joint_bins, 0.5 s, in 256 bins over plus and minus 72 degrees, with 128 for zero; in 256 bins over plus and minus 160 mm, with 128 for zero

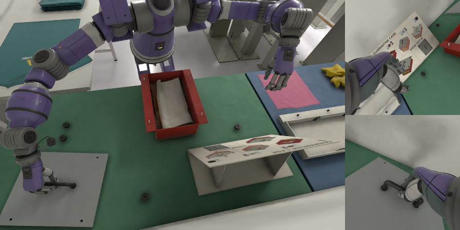R joints 84 70 -60 56 89 -44 2, 565 -580 40, 4 13 -99, 95 -32 0, 0, tips 16 43 123, 21 52 125, 5 46 123, -12 46 121. L joints 102 77 -53 108 90 -74 6, 500 319 240, 0 0 -100, -91 42 0, 40, tips 15 -19 125, 21 -74 125, 4 -75 125, -12 -75 121. Torso joints 399. Base. Camera 820 -212 731, -50 19 -84, 33 94 2

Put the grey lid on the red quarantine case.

147 134 125 136 124 111 134 0 128 128 128 128 128 128 128 128 128 128 128 128 128 128 128 128 128 128 128 107 128 128 128 128 128 128 128 128 128 128 128 128 128 128 128 128
